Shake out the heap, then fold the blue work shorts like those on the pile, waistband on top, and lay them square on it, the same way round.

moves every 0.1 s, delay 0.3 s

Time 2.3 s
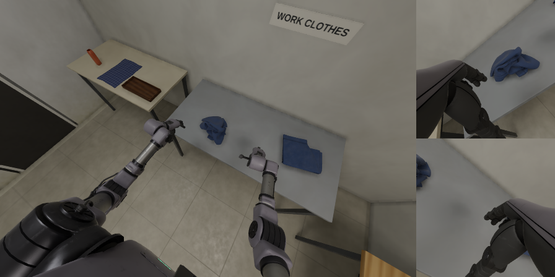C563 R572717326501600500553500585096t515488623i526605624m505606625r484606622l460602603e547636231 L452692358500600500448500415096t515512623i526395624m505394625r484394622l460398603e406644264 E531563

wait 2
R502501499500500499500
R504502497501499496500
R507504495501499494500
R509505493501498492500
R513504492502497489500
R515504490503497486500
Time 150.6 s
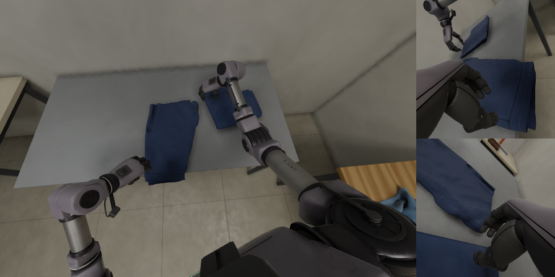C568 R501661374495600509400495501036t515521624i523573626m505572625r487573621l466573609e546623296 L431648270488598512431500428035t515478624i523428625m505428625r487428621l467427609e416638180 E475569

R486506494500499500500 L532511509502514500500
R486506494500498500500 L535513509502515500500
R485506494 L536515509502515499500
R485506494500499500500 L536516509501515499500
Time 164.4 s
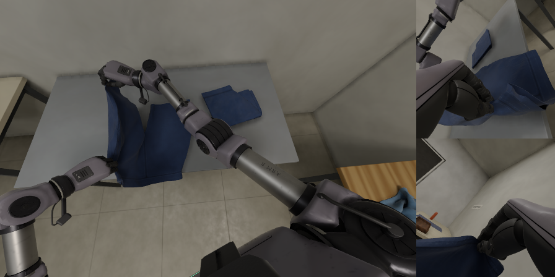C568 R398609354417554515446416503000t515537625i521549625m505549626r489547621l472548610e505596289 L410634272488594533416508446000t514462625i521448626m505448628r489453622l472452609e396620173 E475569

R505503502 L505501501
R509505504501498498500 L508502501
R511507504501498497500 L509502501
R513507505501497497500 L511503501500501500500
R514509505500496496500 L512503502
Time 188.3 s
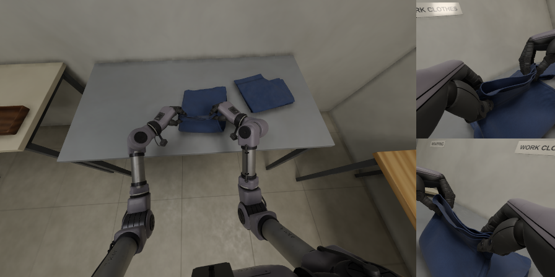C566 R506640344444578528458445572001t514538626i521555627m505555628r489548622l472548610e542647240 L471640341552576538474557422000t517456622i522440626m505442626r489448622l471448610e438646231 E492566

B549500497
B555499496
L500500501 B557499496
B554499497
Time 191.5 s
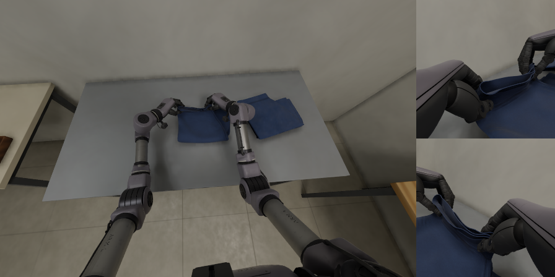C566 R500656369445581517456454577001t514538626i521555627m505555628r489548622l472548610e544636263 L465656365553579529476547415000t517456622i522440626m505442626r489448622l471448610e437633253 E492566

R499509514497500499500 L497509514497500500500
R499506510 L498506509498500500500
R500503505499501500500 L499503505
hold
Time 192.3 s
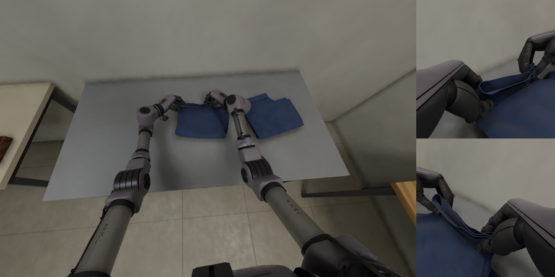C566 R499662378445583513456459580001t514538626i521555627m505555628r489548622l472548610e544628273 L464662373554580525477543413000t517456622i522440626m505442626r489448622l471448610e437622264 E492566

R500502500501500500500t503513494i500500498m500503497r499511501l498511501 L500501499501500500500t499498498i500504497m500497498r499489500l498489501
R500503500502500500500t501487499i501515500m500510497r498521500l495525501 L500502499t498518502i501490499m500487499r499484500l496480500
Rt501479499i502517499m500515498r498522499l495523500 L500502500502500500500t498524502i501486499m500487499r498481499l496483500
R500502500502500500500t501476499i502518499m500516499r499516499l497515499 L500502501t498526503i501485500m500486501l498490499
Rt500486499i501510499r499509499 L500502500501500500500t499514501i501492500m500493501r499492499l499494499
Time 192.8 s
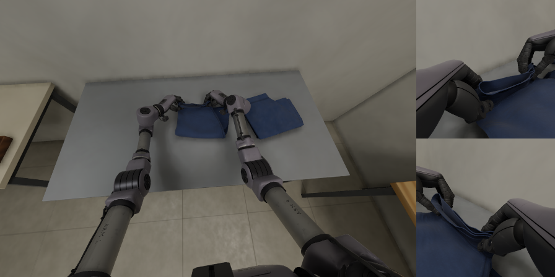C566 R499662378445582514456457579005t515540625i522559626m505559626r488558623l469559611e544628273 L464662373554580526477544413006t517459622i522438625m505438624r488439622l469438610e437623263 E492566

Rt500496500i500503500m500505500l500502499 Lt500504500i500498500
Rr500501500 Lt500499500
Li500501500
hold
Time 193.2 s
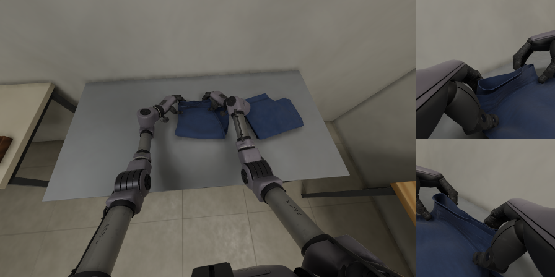C566 R499663378445582515456456578041t515519624i523576625m505575625r487575622l466574610e544628272 L464663373554580527477545414042t515482624i523425625m505425625r487426621l466426609e438623263 E492566

hold
Rt499499500
R500501501501500500500 L500500501501500500500
R500500504503500500500 L500500503503500501500
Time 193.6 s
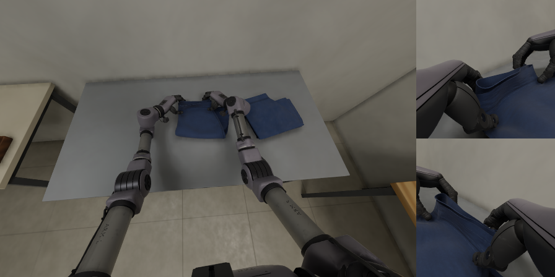C566 R499663378445582515456456578040t515519625i523575626m505575625r487574622l466575609e544628272 L464663373554580527477545414041t515481624i523425625m505425625r487425621l466425609e438623263 E492566

R500499507505500501500 L500499506504500501500
R500498510507500501500 L499499509506500501500
R501497511510500501500 L498497510508500501500
R502493509512500502500t500500499 L497496509509500501500
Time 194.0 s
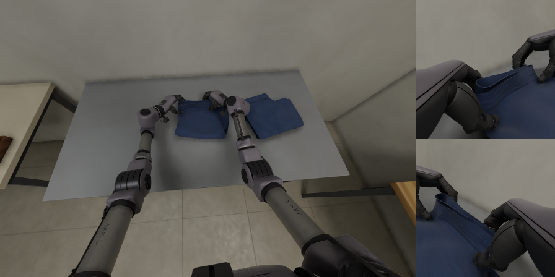C566 R499663380445581519456453576041t515519625i523575626m505575625r487574622l466575609e545628273 L464663375553579530476548416041t515481624i523425625m505425625r487425621l466425609e438622264 E492566

R505487505512500502500 L495493506510500502500
R513475500512500502500 L493487502510500502500
R520466497510500502500 L490481498510500502500
R524469495506499500500t500500501 L485474495509500501500
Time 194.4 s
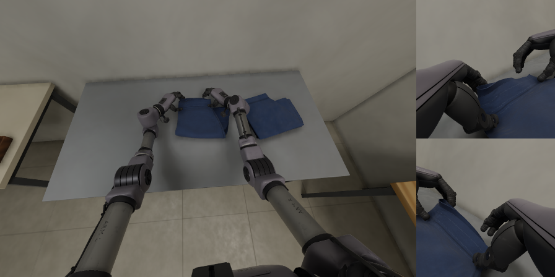C566 R500659384443576531457440568041t515519624i523575626m505575625r487574622l466575609e547628274 L462661379552575541475559423041t515481624i523425625m505425625r487425621l466425609e439618267 E492566

R523476493502497499500 L482471494507500501500
R522479490500497498500 L481474493503501502500
R523481486499497497500t500501500 L482480490500502503500
R523483482498497497500 L484483487498502503500
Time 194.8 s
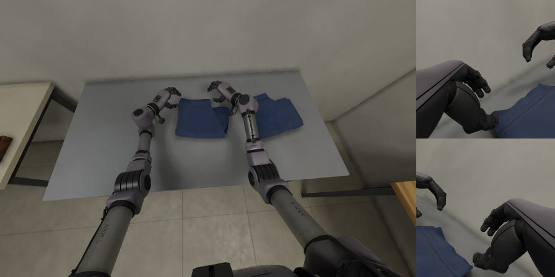C566 R509646382442572538456433561041t515519624i523575626m505575625r487574622l466575609e553632270 L456650378550571550474568431041t515481624i523425625m505425625r487425621l466425609e436624262 E492566

R525484479498497497500 L483483483497502503500
R525484475499497497500 L484483480498502503500
R524486471499497497500 L484485477498502503500
R524488467498497497500 L485486474498502503500
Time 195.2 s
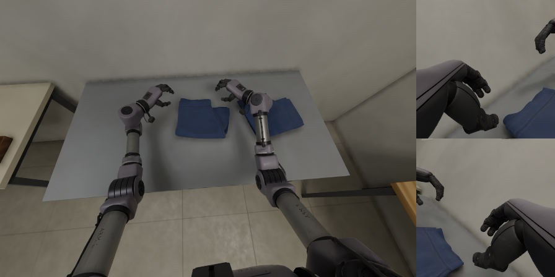C566 R520638374445576534451437560040t515519624i523575626m505575625r487574622l466575609e561635266 L448642372547574548469565431041t515481624i523425625m505425625r487425621l466425609e429627257 E492566

R525488464498496497500 L484487471497502503500
R525489461499496497500 L485489468497503503500
R525491459499497498500 L485490466498503503500
R525494456498497498500 L485492464498502503500
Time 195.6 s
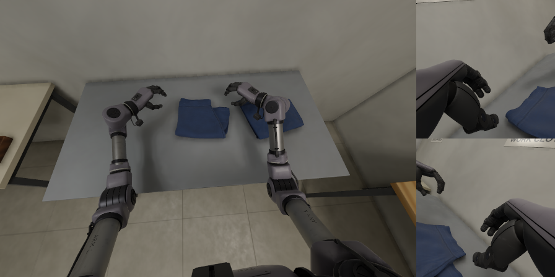C566 R530632360447579531445440559040t515519624i523575626m505575625r487574622l466575609e574640258 L441635361545578544464561429041t515481624i523425625m505425625r487425621l466425609e421631249 E492566

R525495454498497497500 L486494464498502503500
R522497458498497498500 L489496467498502502500
R517498465499497499500 L491498472498502502500
R513499473499498499500 L493499478
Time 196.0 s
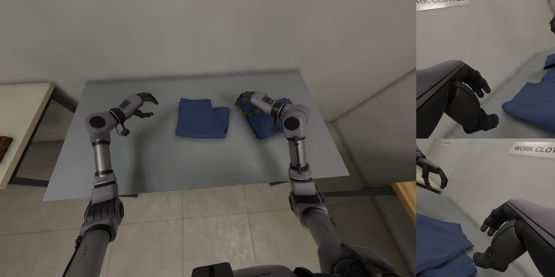C566 R541629341450582528440444557040t515520624i523575626m505575625r487574622l466575609e596639244 L435632345542581540458557429041t515481624i523425625m505425625r487425621l466425609e411634237 E492566

R509500480499499499500 L495499484499501501500
R505500490 L497500492
R501500498
hold
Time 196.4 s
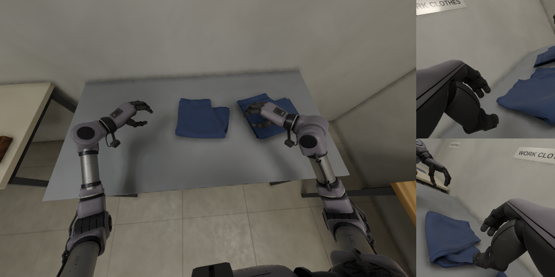C566 R547629328451583525438446556040t515520624i523574626m505575625r487574622l466575609e615630233 L432631335540583538456554428041t515481624i523425625m505425625r487425621l466425609e404634228 E492566

L500499501
B500500502
B500500514
R500500500 B500500530
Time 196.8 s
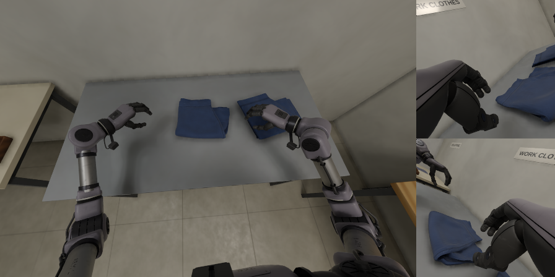C566 R548629328451583525438446556040t515520624i523574626m505575625r487574622l466575609e616629232 L431631334540583538456554428041t515481624i523425625m505425625r487425621l466425609e404634228 E492566

B500500541
B500500540
B500500527
hold
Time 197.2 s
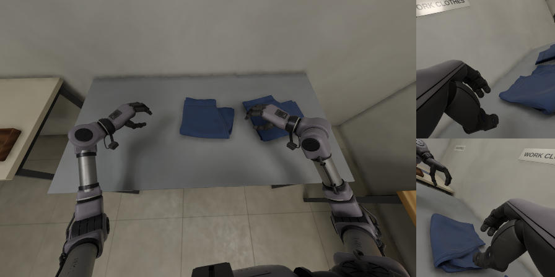C566 R548629328451583525438446556040t515520624i523574626m505575625r487574622l466575609e616629232 L431631334540583538456554428041t515481624i523425625m505425625r487425621l466425609e404634228 E492566

hold
hold
hold
hold
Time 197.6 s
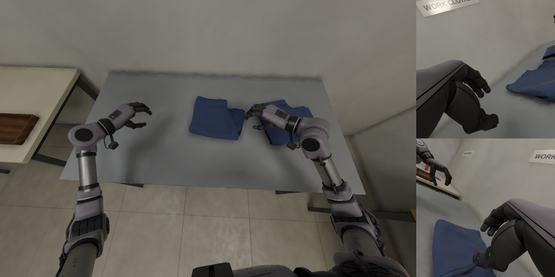C566 R548629328451583525437446556040t515520624i523574626m505575625r487574622l466575609e616629232 L431631334540583538456554428041t515481624i523425625m505425625r487425621l466425609e404634228 E492566

hold
hold
R498500500498501499500t500497500i500503500m500503500r500503500l499503500 L509500500498500501500t500503500i500497500m500497500r500497500l499496500
R496500500497502497500t500493500i501506500m500506500r499507500l499506500 L519500501496500502500t500507500i501493500m500493500r499493500l499493500
R494501500495504496500t500490500i501509500m500509500r499510500l498509500 L529501502495501504500t500507500i501493500m500493500r499493500l498493500
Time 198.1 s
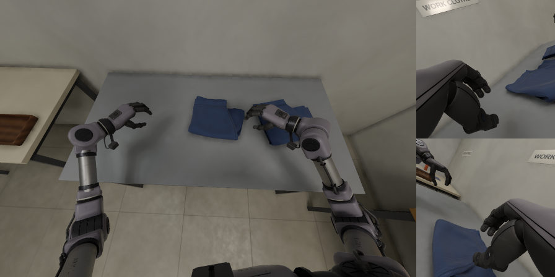C566 R548629328451583525438446556040t515520624i523574626m505575625r487574622l466575609e616629232 L431631334540583538456554428041t515481624i523425625m505425625r487425621l466425609e404634228 E492566

R492502500493505495500t500491500i501508500m500508500r499509500l499505500 L537502502493501505500
R490504500492506494500 L542503502491501505500
R489506500492506493500r500502500l500502500 L543504503491501505500
R488509500492506492500 L541506502491501505500
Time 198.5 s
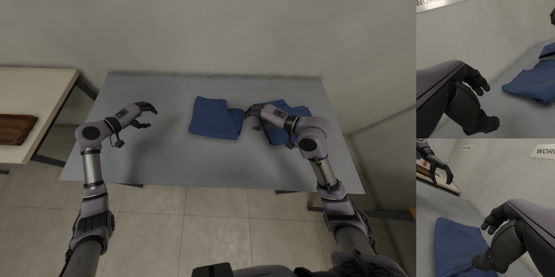C566 R546629328455587522438452562054t515512624i524582626m505582625r486582622l465582609e607636235 L441632335537587532453547426053t515487624i524419625m505419626r486419621l465418609e412637233 E492566

R487511500491506492500 L540508502490501506500
R487513501491506493500l500501500 L537510502490501506500
R487514502491506493500 L535511502491502506500
R487515501491506493500 L534513500491502506500
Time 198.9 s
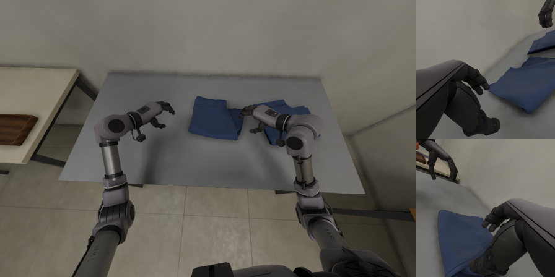C566 R541633327466593514440467573062t515508624i524585626m505585625r486586622l464585609e585645241 L459635335530593519449533420055t515488624i524418625m505418626r486418621l465418609e428639241 E492566

R486516501492505493500 L531513500491501505500
R486517501493505493500 L530515500492501505500
R486519501494504494500 L528517500493501504500
R486524500496502496500 L524522500
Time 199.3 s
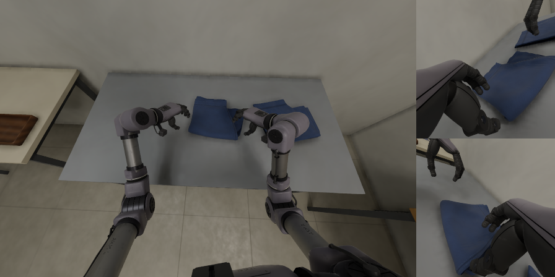C566 R536639327476597504445483582062t515508624i524585626m505585625r486586622l464585609e560647244 L474640335521598505445516418055t515488624i524418625m505418626r486418621l465418609e444638247 E492566

R487527500 L520526499
R490523500 L514523498500500500500
R493518500 L509518499
R496509501 L504509501
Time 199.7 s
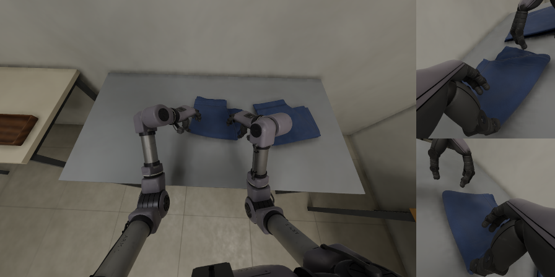C566 R530649327483598497448493585062t515508624i524585626m505585625r486586622l464585609e546647242 L485649335517598497444507418055t515488624i524418625m505418626r486418621l465418609e455639246 E492566

hold
L500500500
hold
R501501500 L500501499
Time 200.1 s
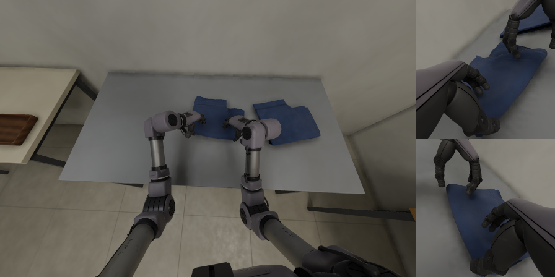C566 R528655328483599497448493585062t515508624i524585626m505585625r486586622l464585609e544648240 L488655335517598497444507418055t515488624i524418625m505418626r486418621l465418609e457640244 E492566

R500507500 L500506500
R500513500 L500512500
R500517499 L500517500
R500518499 L500518500
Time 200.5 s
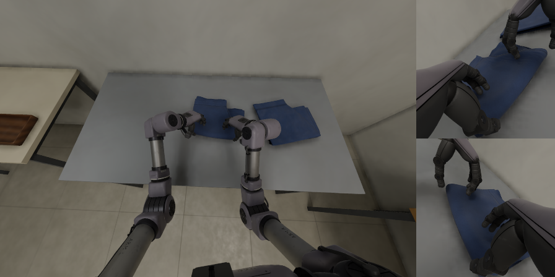C566 R528656328483599498448493585062t515508624i524585626m505585625r486586622l464585609e544648239 L488656334517598497444507418055t515488624i524418625m505418626r486418621l465418609e457640244 E492566

R500516500 L500516500
R500514500 L500514500
R500511500 L500511500
R500508500 L500508499
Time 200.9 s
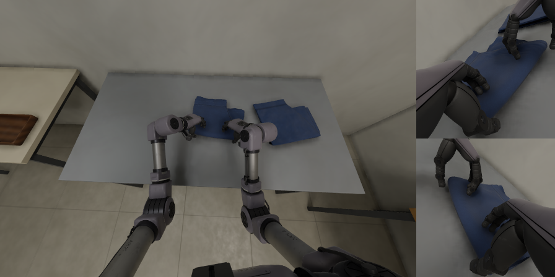C566 R528663328483599497448493585062t515508624i524585626m505585625r486586622l464585609e545649236 L488663334517598497444507418055t515488624i524418625m505418626r486418621l465418609e456641242 E492566

R500505500 L500505500r500499501
R500504500 L500505500
L500504499
Rm500501501 Lm500499500
